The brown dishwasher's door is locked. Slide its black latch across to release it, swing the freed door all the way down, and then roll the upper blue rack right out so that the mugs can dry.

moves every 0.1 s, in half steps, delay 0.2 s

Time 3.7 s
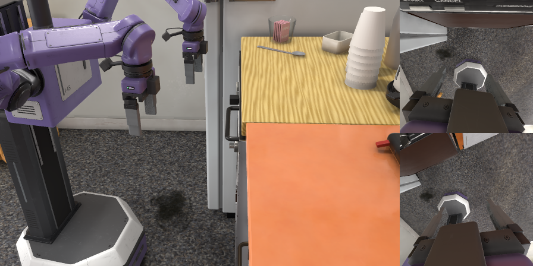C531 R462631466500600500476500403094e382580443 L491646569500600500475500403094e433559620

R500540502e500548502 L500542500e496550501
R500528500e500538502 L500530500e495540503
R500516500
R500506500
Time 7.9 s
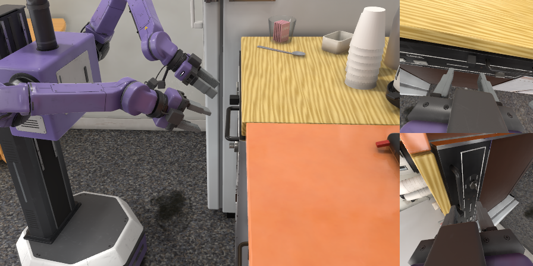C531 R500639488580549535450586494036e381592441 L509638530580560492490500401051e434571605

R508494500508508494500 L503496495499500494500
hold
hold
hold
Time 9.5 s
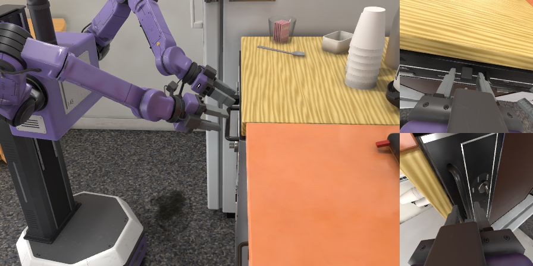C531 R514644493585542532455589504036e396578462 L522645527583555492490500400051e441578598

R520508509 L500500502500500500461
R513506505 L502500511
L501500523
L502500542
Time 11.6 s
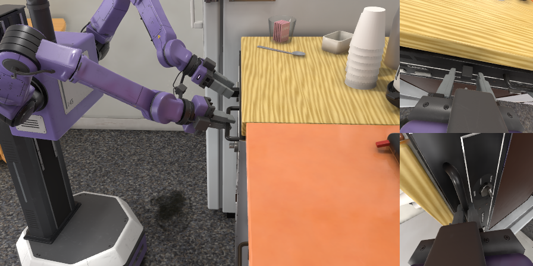C531 R518646495585542532455589503012e401580463 L519642541582556492493497400051e436571610

R494502501 L469442552471472518500
R487502501 L480444559471470520507
R474504504 L484448560470470522500
R458506504501500502500 L486452560468470521514e494504575
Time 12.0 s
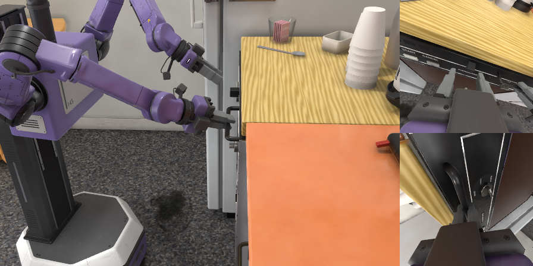C531 R518646495585542532455589503012e401579464 L511631549578563495509482402051e430567620

R435510507501500504500e465468518 L486462558469470519500e511516581
R409514509501500506500e452462519 L482472557469470519508e517524576
R387518510502500509500e442458521 L479484555469470517500e520528571
R393520509502500509500e443466513 L480496551469470517507e516526563
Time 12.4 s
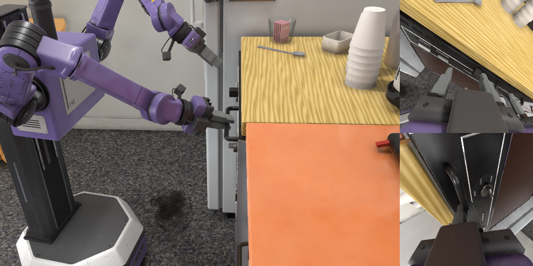C531 R513647495586541532456590503012e397575467 L510625559570571496529466410073e430568633

R424518507502500507500 L496514550471470520500e509522556
R424518507502500507500 L498518551470470522507e500516549
R428518508 L490512549471470520500e493516548
R439516506502500507500 L488510549469470519507
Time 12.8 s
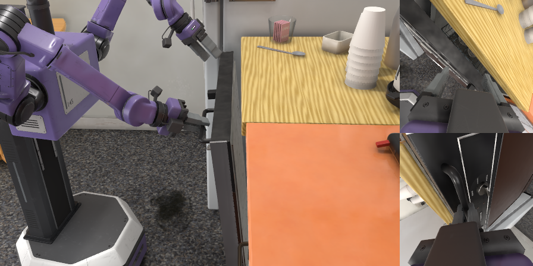C531 R496649497585543531454589503012e388569471 L507626568562578494548455424087e431572644

R460512505 L493514548471470520500
R474510504 L493516548469470519500
R485506503 L491514547471470520500
L491514547471470520500
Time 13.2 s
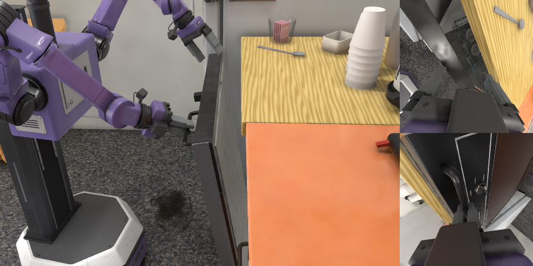C531 R488651497584544531452588503012e384567472 L506628576555583489565450443094e430575652

L493512548471470520500e490528551
L493514548469470519500
L493514548469470519500
L493514548469470519500
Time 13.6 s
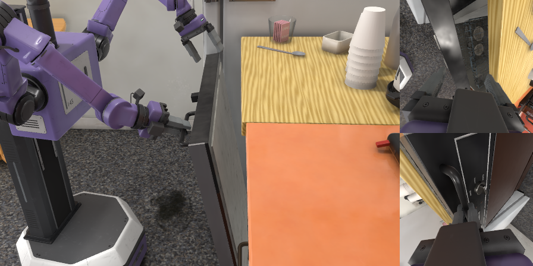C531 R488652497584545531452588503012e383567472 L505630583548586484578449463094e428580661

L493516546471470520500
R498502501501500502500 L496522542471472520500
L506544526478478515500e503536532
L518566510483484512500
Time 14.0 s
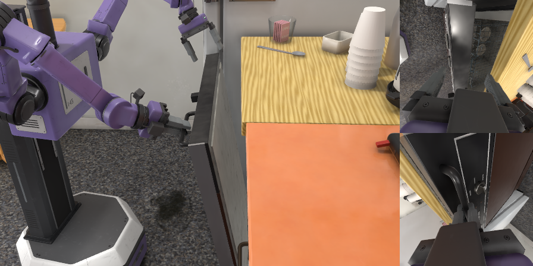C531 R487652497583545532451587503012e383567471 L503633591542587475588454487094e425586669

R500502502 L526580494
L526580486
L522564485
L515546487
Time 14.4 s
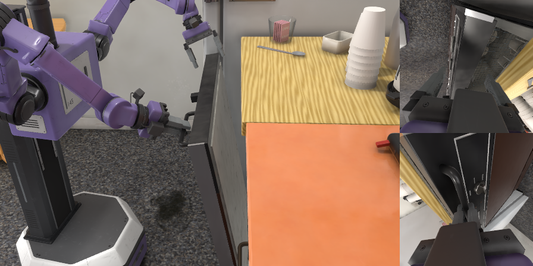C531 R487652497583546532451587503012e383567471 L506643593538588470592460499094e429590670

L510524492e514506495
L503510497
hold
hold
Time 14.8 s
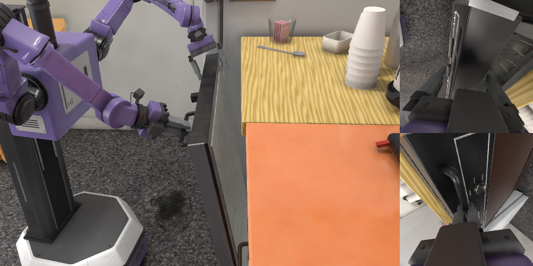C531 R487652497583546532451587503012e383567471 L509651591538588471592460499094e432590668

hold
R500502502502500500524
hold
hold
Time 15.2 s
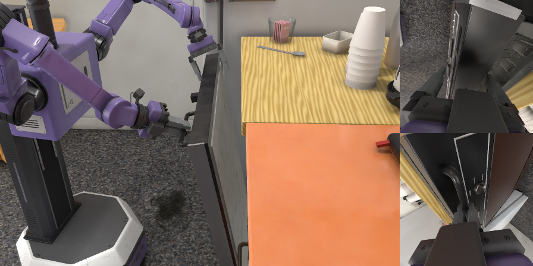C531 R487652498583546532451587504036e383567471 L509651591538587470591460499094e432590668

L500500500
R499498498
R491494496
R483490492
Re469514458
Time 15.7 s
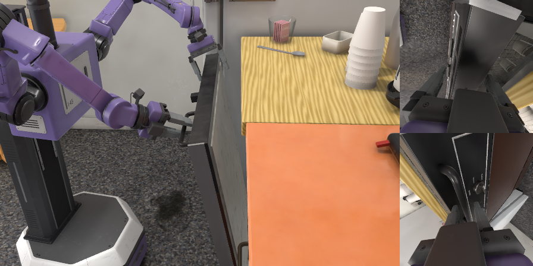C531 R487652498583546532451587504036e382567470 L509651591538587470591460499094e432590668

R491496496e471532431
Re476544418
Re480546427
Re486542439
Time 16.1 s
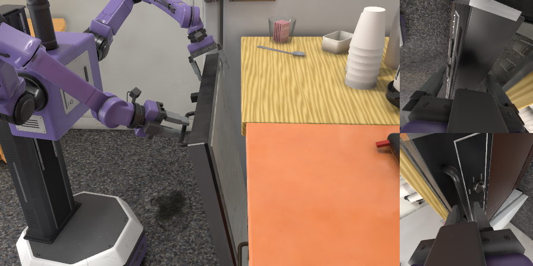C531 R485651497583546532451587504036e378571461 L509651591538587470591460499094e432590668

R500498502e487540450
Re490536456
Re490534463
Re492532465
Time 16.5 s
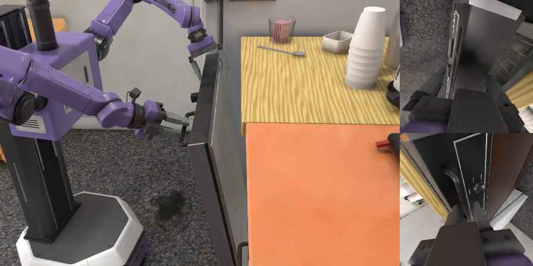C531 R485651497583546532451587504036e375578452 L509651591538587470591460499094e432590668

Re493532468
Re493532470
Re495534470
Re493536470
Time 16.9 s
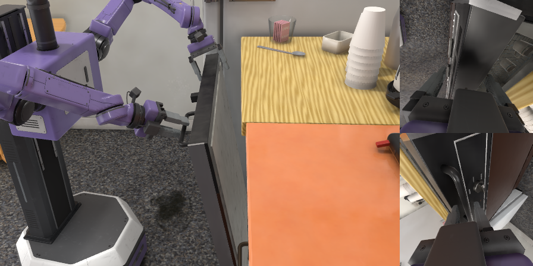C531 R485651497583546532451587504036e374584446 L509651591538587470591460499094e432590668

Re493540470
Re493544468
Re494550466
Re494558464
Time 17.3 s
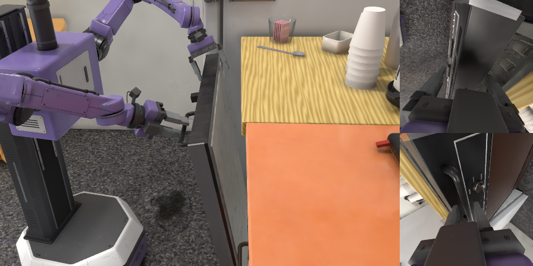C531 R485651497583545532451587504036e373590441 L509651591538587470591460499094e432590668

R494496501e488560466 L498500500
R475480500e466536479 L491502502498500500500
R458458504e448504496 L480502506494502501500
R460436530e462486505 L462504513488504499500
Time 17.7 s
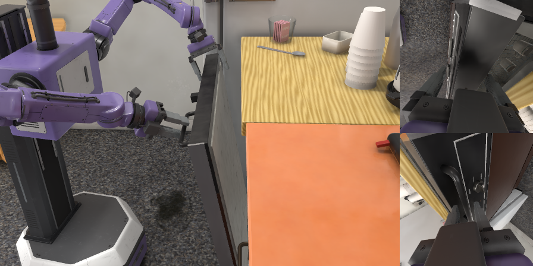C531 R485650497583546532451587504036e371599435 L509651591538587470591460499094e431590669

R475426554e490486506 L444504519484506500491
R490426568e519488507 L430510524477510503500e455612586
R495430571e529488509 L420514524474512504490e459678595
R500434570498500500500e538482513 L415516527470516505500
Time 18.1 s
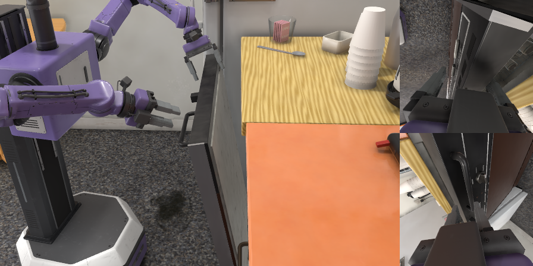C531 R479640502583545532451587504036e367597436 L502652593538585463591459500085e426600678

R506440571497498497500e545474519 L417516529466518504500e452764546
R516452570495498495500e551462529 L418520534466522504495e433746513
R527466566493498494500 L417524536466524506500e414702490
R535480562490496491500 L416528540466526506500e396650481
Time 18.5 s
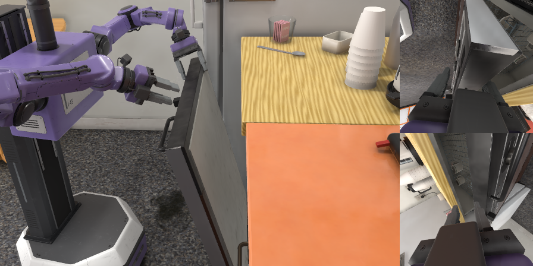C531 R479629514583546532451587503036e374593439 L488654597531577445592461498070e417641689

R540490557488496491500 L416532540466528506500e388608477
R543496553488496489500 L419534538466530504500
R543500551488496489500 L422538533466532504500
R543498551488496489500 L423540529467534502506
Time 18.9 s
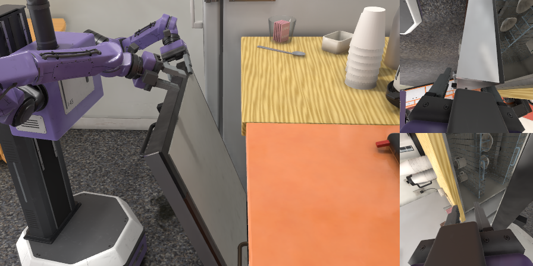C531 R486626525585544530455589496036e384585447 L472660604518563424592463491070e399664685

R543500551486496490500 L421542528469534501500e412526473
R543498553486496490500 L421544528469536499500e415498488
R541500553488496491500 L419546528472536497500e422474500
R541500553488496489500 L417548528472538495503e433462505
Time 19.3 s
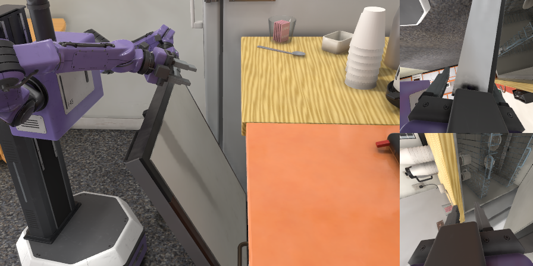C531 R493626533586541529460591489036e394581456 L461666609504549413590461482076e383671679

R541500551488496489500 L413552527475538494500e438454508
R544500550488496489500 L408560525476538490500e442446509
R541498551488496491500 L401568526479534487500e444438509
R543500551488496491500 L396576522483530484500e443432507
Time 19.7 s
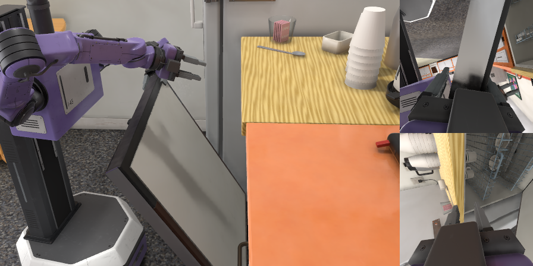C531 R500626542588538528466592481036e403580465 L447674613486535407583454470079e372665680

R545502552486496488500 L395582518488520481500e438428500
R548510550489498487500 L396588514493514478500e438430493
R550520549489498487500 L401592511497508479500e441436488
R552534541491500486500 L403594510499504477500e450440486
